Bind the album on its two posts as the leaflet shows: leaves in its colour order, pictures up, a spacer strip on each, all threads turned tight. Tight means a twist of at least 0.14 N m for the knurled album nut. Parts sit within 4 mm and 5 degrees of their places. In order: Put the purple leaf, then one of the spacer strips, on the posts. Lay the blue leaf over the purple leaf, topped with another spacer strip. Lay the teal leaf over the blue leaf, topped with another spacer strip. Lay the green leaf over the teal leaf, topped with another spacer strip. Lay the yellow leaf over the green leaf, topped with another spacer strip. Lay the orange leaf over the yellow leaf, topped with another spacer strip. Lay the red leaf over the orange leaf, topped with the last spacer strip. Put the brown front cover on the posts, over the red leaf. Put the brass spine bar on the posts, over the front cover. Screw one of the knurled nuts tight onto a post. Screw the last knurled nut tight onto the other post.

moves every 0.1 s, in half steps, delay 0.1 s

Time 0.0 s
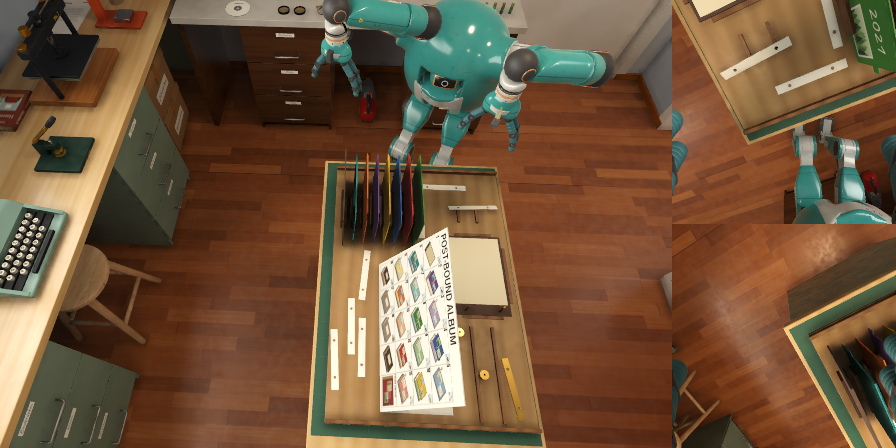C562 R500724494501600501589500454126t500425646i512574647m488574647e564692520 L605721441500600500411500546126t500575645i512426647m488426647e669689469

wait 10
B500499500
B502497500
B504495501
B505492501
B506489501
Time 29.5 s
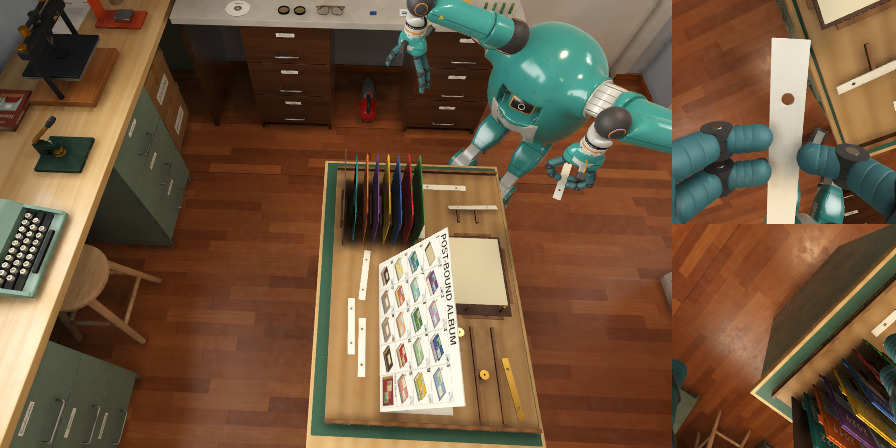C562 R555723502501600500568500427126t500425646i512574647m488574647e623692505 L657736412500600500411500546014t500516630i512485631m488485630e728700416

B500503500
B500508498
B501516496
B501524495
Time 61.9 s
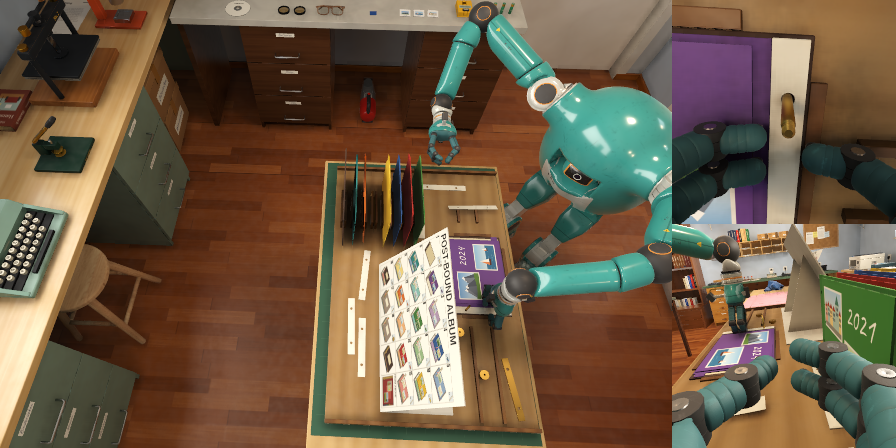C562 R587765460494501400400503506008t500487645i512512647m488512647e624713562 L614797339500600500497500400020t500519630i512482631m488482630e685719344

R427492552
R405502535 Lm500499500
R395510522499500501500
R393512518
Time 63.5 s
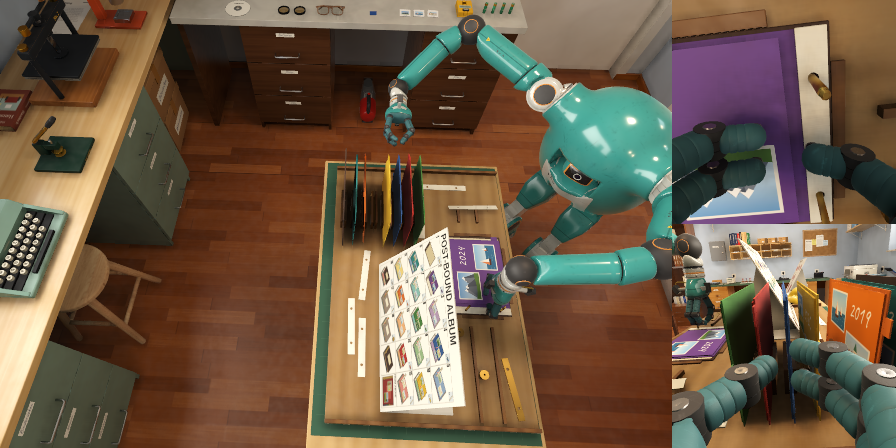C562 R552766473496499400400500504008t500487645i512512647m488512647e612725557 L612791348499600500469500405021t500519630i512482631m488482630e684715347

L481494594500580500500e470492529
L481494594500580500500
L479496596500578500500
L482498595499578499500
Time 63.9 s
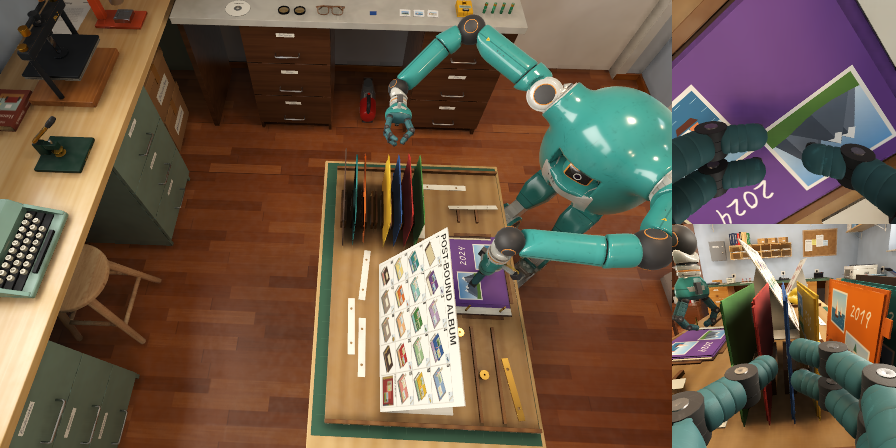C562 R553766473496499400400500504008t500487645i512512647m488512647e612725557 L608790369500600500422500438020t500519630i512482631m488482630e678715354

L482496595500580500500
L481496594500580500500
L481496594500578500500
L479496596500578500500
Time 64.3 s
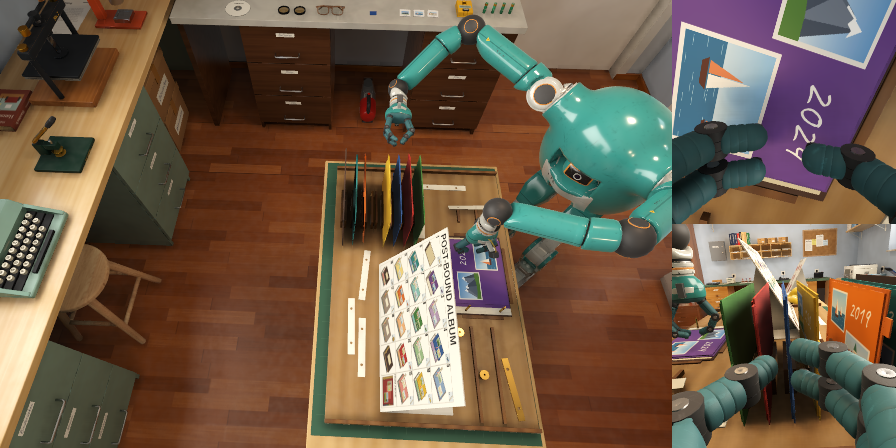C562 R553766473496499400400500504008t500487645i512512647m488512647e612725557 L604789389500600500400500492020t500519630i512482631m488482630e670716363

L479496596500580500500
L482496595500580500500
L482496595500578500500e470504565
L481494594500578500500
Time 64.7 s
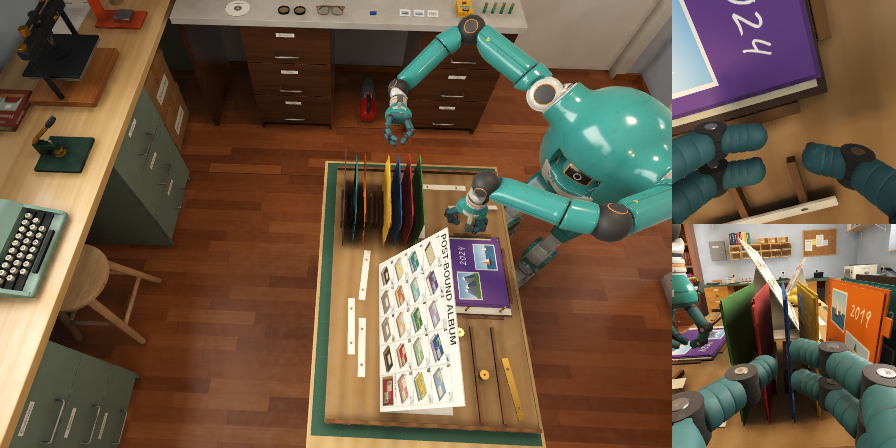C562 R552766473496499400400500504008t500487645i512512647m488512647e612725557 L599788410500600500413501549020t500519630i512482631m488482630e663718376

L479494596501580501500
L479496596501580501500
L481496594499580501500
L481496591499576501500
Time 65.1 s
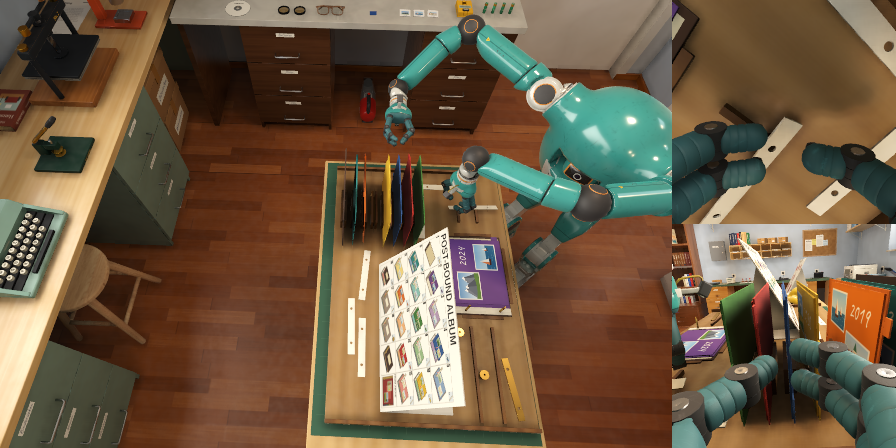C562 R552766473496499400400500504008t500487645i512512647m488512647e612725557 L595787430500600500455500589020t500519630i512482631m488482630e657722393

L485500581500568500500
L487506567500554500500
L491524539501534501500
L496536516501514501500
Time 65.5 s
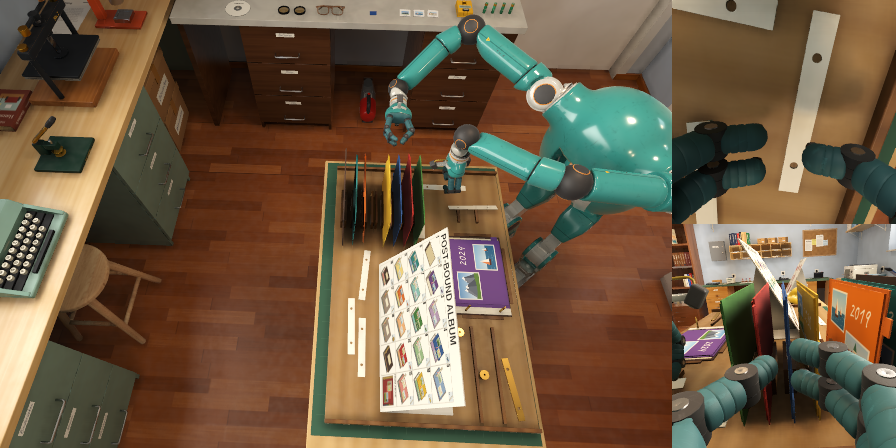C562 R552766473496499400400500504008t500487645i512512647m488512647e612725557 L592787447500600500499500600020t500519630i512482631m488482630e655727407

L497528503
L499510501499502501500
hold
L500500500500500500500
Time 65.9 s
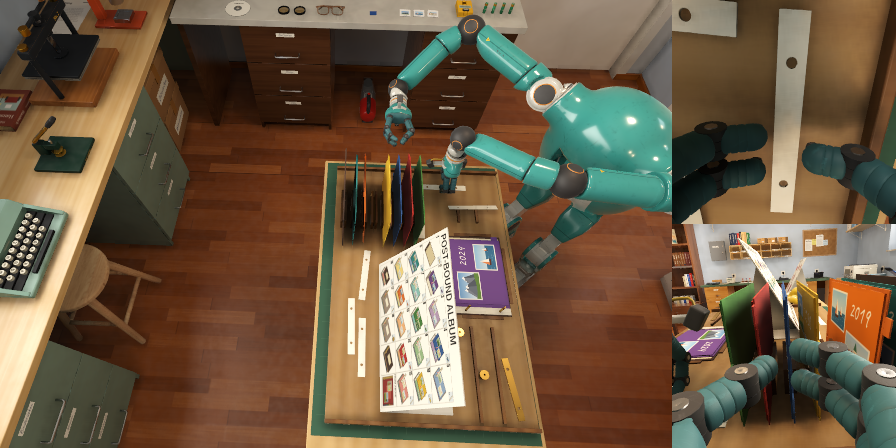C562 R552766473496499400400500504008t500487645i512512647m488512647e612725557 L592792447500600499503501600020t500519630i512482631m488482630e655729408

hold
hold
L499514499
L496528499
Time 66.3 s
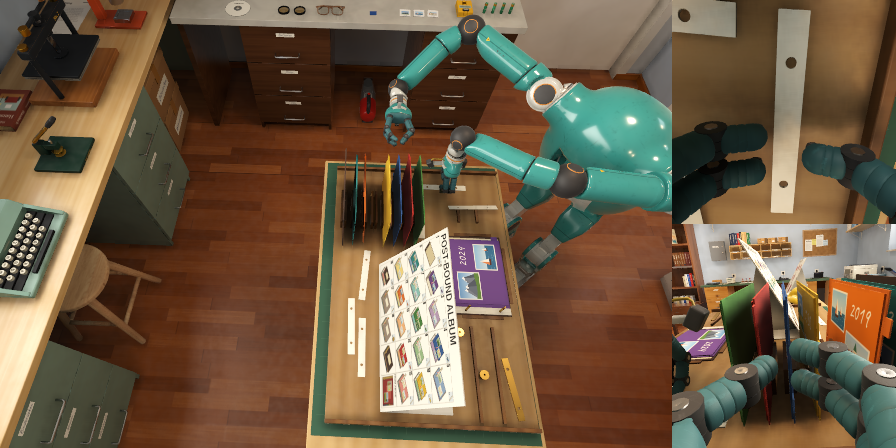C562 R552766473496499400400500504008t500487645i512512647m488512647e612725557 L592792447500600500503500600020t500519630i512482631m488482630e655729408

L494530500
L496522499
L500520500
L500518500
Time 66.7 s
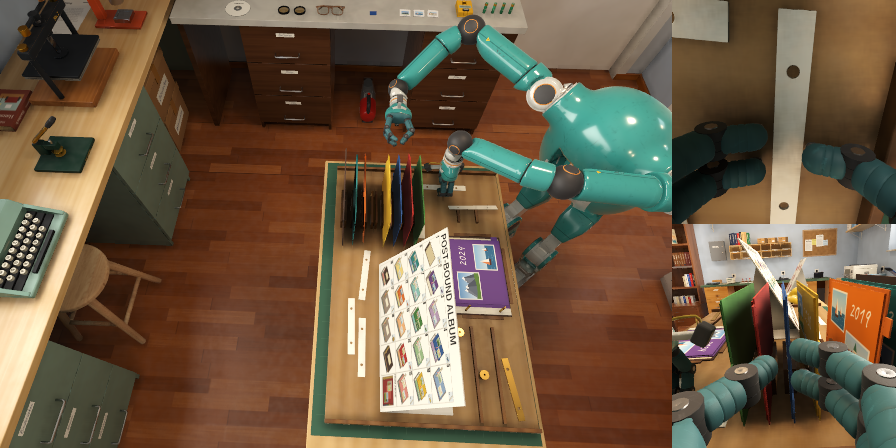C562 R552766473496499400400500504008t500487645i512512647m488512647e612725557 L591798447500600500503500600020t500519630i512482631m488482630e655733409

L500512500
hold
L500506500i500499500
Lt500496500i500504500m500504500
Li500505500
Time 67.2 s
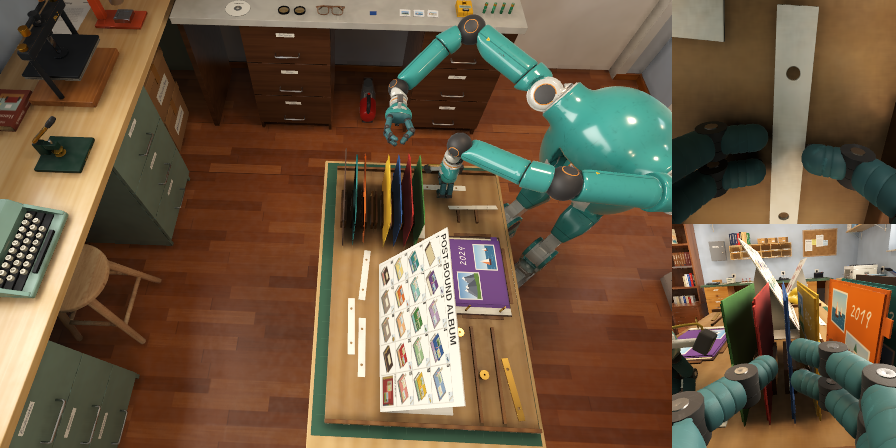C562 R553766473496499400400500504008t500487645i512512647m488512647e612725557 L591799447500600500503500600020t500519629i512482630m488482630e654733409

Lt500496500m500504500
Lt500500501i500502501m500504501
Lt500501500i500500501m500499500
Lt500499499i500501499m500501499
L499506501501500499500t500498499i500502499m500501499
